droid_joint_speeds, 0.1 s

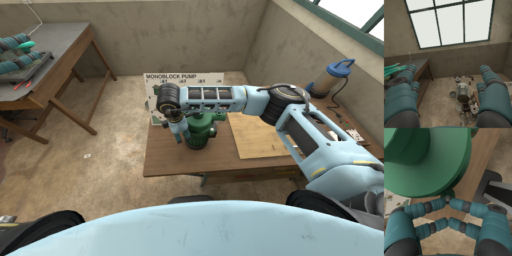R joints 77 12 -88 99 -108 96 70, 403 20 197, 8 -9 -99, -96 -29 -5, 4, tips 19 -11 109, 19 10 109, -19 7 108, -19 -7 107. L joints -7 47 47 137 -128 60 -83, 477 426 527, 100 4 -7, 3 -99 -14, 112, tips 19 66 131, 19 -66 131, -19 -66 131, -19 66 131. Torso joints 769. Base. Camera 122 -3 675, 53 -4 -84, -8 -100 0

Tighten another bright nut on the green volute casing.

[0.13, 0.07, -0.14, 0.12, 0.15, -0.10, -1.78, 0.92, 0.000, 0.012, -0.001, 0.000, 0.000, 0.000, 0.000, 0.000, 0.000, 0.000, 0.000, 0.000, 0.00, 0.00, 0.01, 0.00, 0.00, 0.00, 0.00, 0.00, 0.000, 0.000, 0.000, 0.000, 0.000, 0.000, 0.000, 0.000, 0.000, 0.000, 0.000, 0.000, 0.000, 0.000, 0.000, 0.00]
